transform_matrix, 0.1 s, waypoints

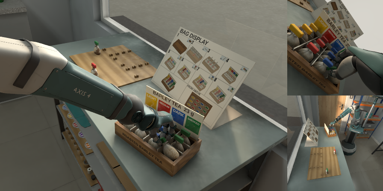R 391 -448 90, 0 -19 -98, 69 -71 14, 17, tips 15 31 124, 21 63 126, 4 63 126. Base. Camera -158 -341 642, 82 -6 -57, -4 -100 5
matrix: 0.727 0.686 0.002 0.391 0.674 -0.714 -0.189 -0.448 -0.129 0.139 -0.982 0.090; gripper: 0.017; thumb: 0.015 0.031 0.124; index: 0.021 0.063 0.126; middle: 0.004 0.063 0.126
base: 0.000 0.000 0.000

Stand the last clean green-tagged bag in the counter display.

matrix: 0.728 0.685 0.002 0.391 0.673 -0.714 -0.191 -0.448 -0.130 0.140 -0.982 0.090; gripper: 0.015; thumb: 0.015 0.033 0.125; index: 0.021 0.060 0.126; middle: 0.004 0.060 0.126
base: -0.001 0.000 0.000
